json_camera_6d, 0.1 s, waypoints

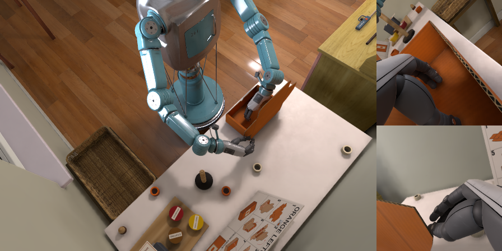R 268 64 1142, 73 -38 56, 65 64 -41, 4, tips 15 37 125, 21 56 126, 4 56 125. L 326 -67 1333, 13 45 88, 68 -69 25, 68, tips 15 -5 124, 21 -89 125, 4 -87 125. Base. Camera 2021, -11 -43 -90
{"right": {"position": [0.268, 0.064, 1.142], "rotation": [0.206, -0.663, -0.720, 0.648, 0.644, -0.407], "gripper": 0.004, "thumb": [0.015, 0.037, 0.125], "index": [0.021, 0.056, 0.126], "middle": [0.004, 0.056, 0.125]}, "left": {"position": [0.326, -0.067, 1.333], "rotation": [-0.720, -0.569, 0.397, 0.681, -0.688, 0.250], "gripper": 0.068, "thumb": [0.015, -0.005, 0.124], "index": [0.021, -0.089, 0.125], "middle": [0.004, -0.087, 0.125]}, "base": [0.000, 0.000, 0.000]}

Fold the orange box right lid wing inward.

{"right": {"position": [0.262, 0.059, 1.147], "rotation": [0.216, -0.668, -0.712, 0.647, 0.644, -0.407], "gripper": 0.004, "thumb": [0.015, 0.037, 0.124], "index": [0.021, 0.056, 0.126], "middle": [0.004, 0.056, 0.125]}, "left": {"position": [0.329, -0.065, 1.344], "rotation": [-0.719, -0.573, 0.394, 0.683, -0.687, 0.247], "gripper": 0.053, "thumb": [0.014, -0.009, 0.125], "index": [0.021, -0.086, 0.125], "middle": [0.004, -0.087, 0.125]}, "base": [0.000, 0.000, 0.000]}
